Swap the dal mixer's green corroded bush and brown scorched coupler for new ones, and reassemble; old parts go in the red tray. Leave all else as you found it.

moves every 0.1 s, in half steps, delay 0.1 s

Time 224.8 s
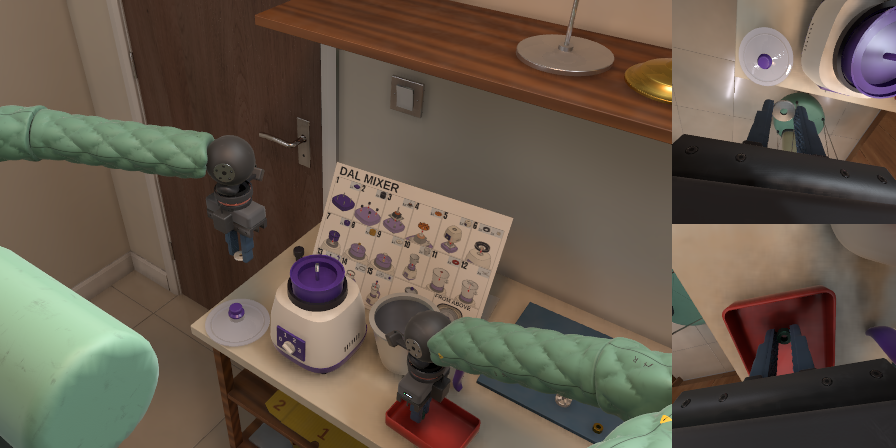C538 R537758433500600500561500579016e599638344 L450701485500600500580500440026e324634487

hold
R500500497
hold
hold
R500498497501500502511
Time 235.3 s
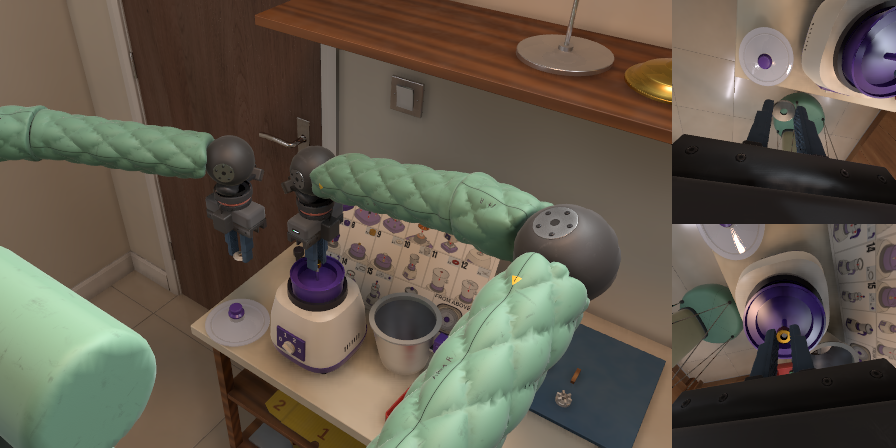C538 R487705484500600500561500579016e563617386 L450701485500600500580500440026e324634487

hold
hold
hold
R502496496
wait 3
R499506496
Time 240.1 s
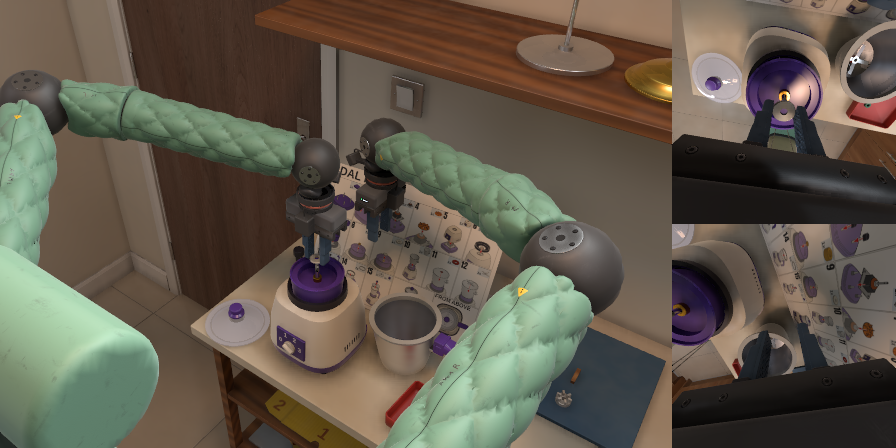C538 R519702504500600500561500579034e565624387 L487702484500600500580500440026e363624496

L499514496
L499516496
L499512496
L500510497
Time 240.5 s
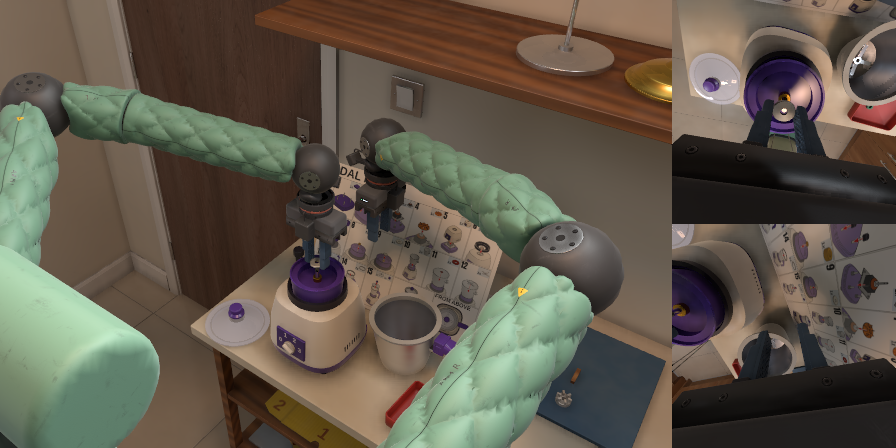C538 R518702504500600500561500579034e565624387 L487705484500600500580500440026e364626497

L502510496
L500512497
L500512497
hold
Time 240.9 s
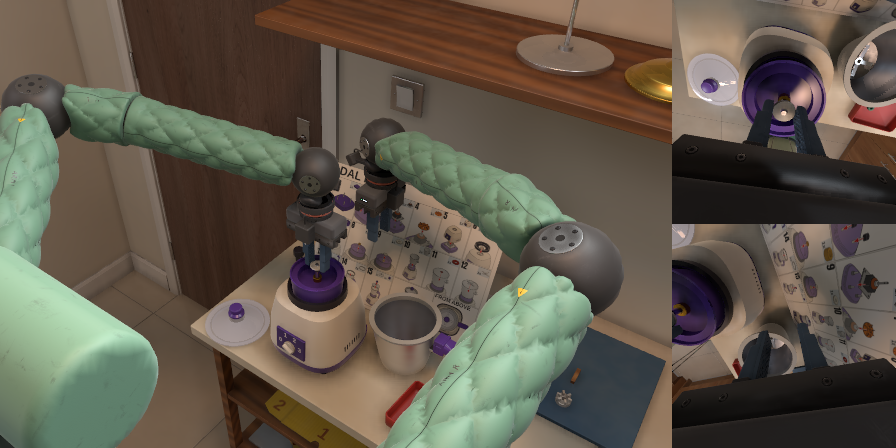C538 R519702504500600500561500579034e565624387 L487706484500600500580500440026e364627497

L499506496
hold
hold
L499508496e512504504
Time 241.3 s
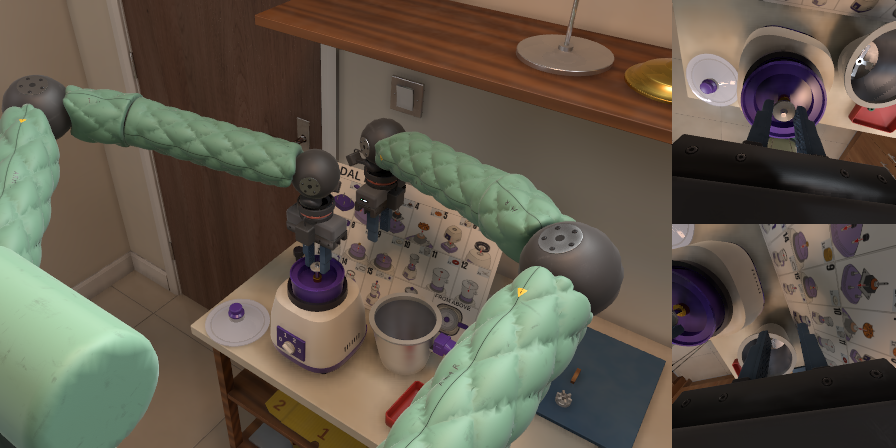C538 R519702504500600500561500579034e565624387 L487707484500600500580500440026e364627497

L499514496
L500518497
L500520497
L500522497
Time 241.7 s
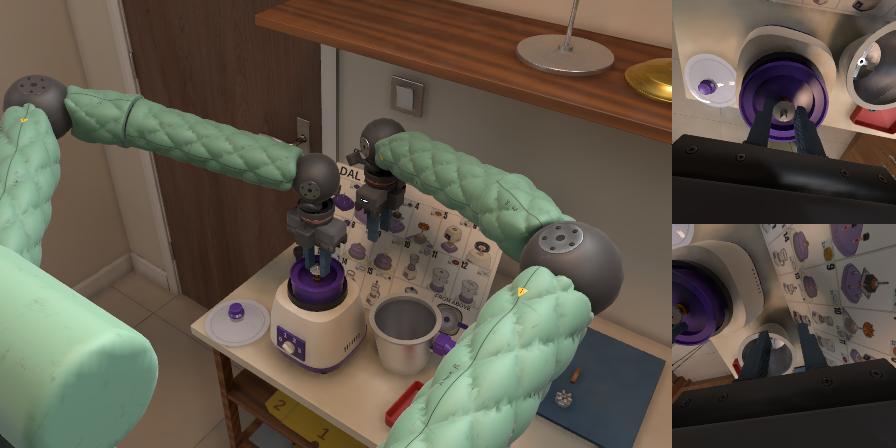C538 R519702504500600500561500579034e565624387 L487710484500600500580500440026e365627497

L499522496
L499518496
L499514496
hold
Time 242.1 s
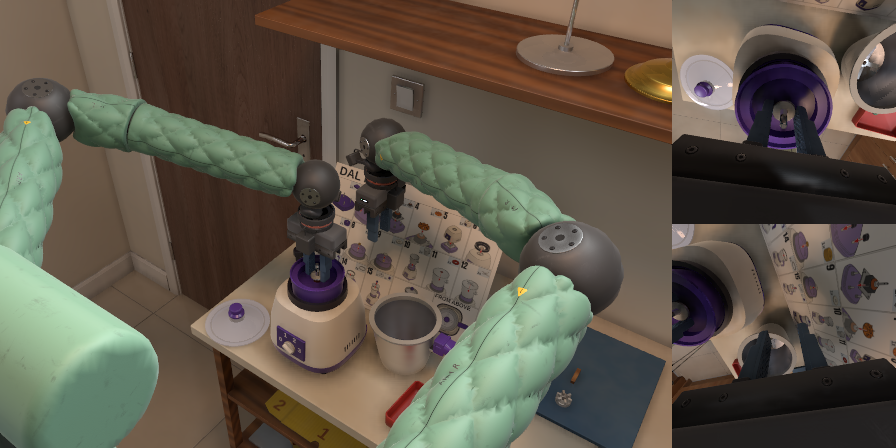C538 R518702504500600500561500579034e565624387 L487713484500600500580500440026e365629498

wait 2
L498498497
L498488497
L500476497
L502466496
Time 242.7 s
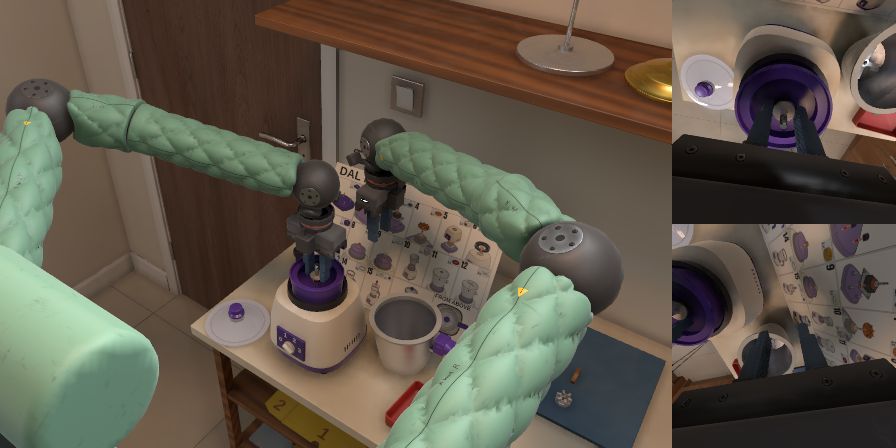C538 R519703504500600500561500579034e565624387 L487712484500600500580500440026e365628497

L501470494e509490499
L499480496
L500488497
hold
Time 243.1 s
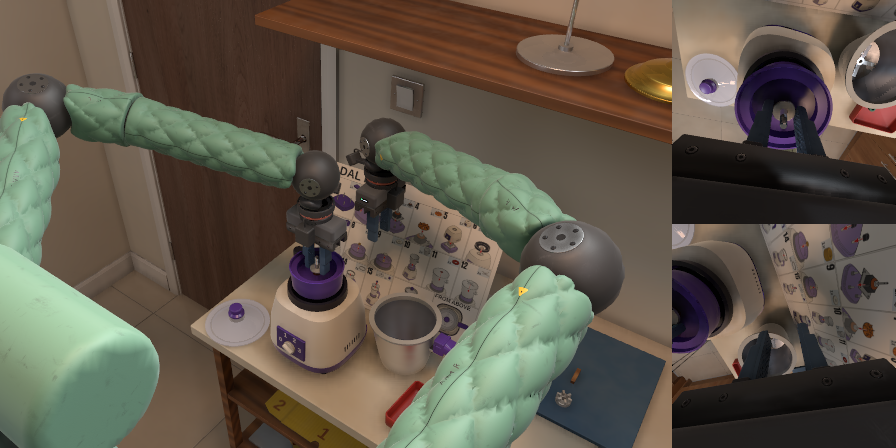C538 R519702504500600500561500579034e565624387 L487707484500600500580500440026e364626497

L500496497
R500498497
hold
hold
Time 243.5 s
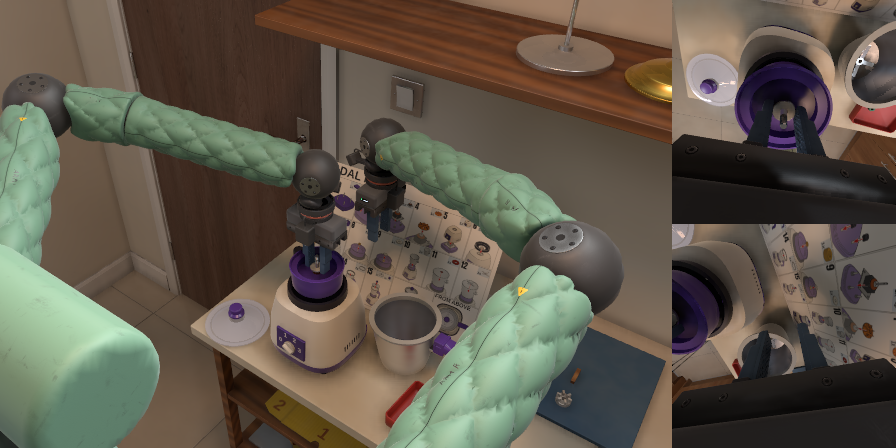C538 R519702504500600500561500579034e565624387 L487707484500600500580500440026e364626497

L499488498
L495476503
L483468522
L468464545
